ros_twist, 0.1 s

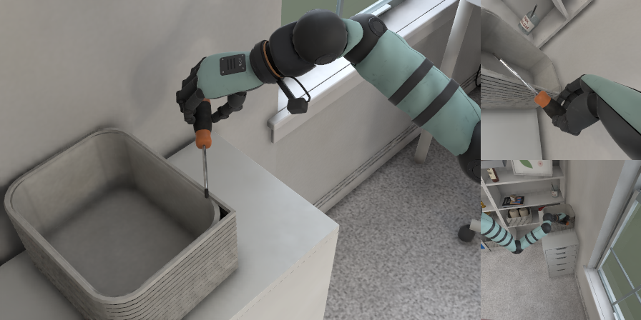R 495 239 385, 38 5 -92, 55 79 27, 23, tips 16 34 124, 23 73 125, 5 72 125, -13 67 122, -32 68 109. Camera -56 662 1011, 51 -46 -73, -68 -73 -2

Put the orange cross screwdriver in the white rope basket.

twist: {linear: {x: 0.034, y: 0.232, z: 0.032}, angular: {x: -0.20, y: 0.04, z: 0.34}}
gripper: {position: 0.008}
thumb: {thumb_x: 0.000, thumb_y: 0.000, thumb_z: 0.000}
index: {index_x: 0.000, index_y: 0.000, index_z: 0.000}
middle: {middle_x: 0.000, middle_y: 0.000, middle_z: 0.000}
ring: {ring_x: 0.000, ring_y: 0.000, ring_z: 0.000}
little: {little_x: 0.000, little_y: 0.000, little_z: 0.000}
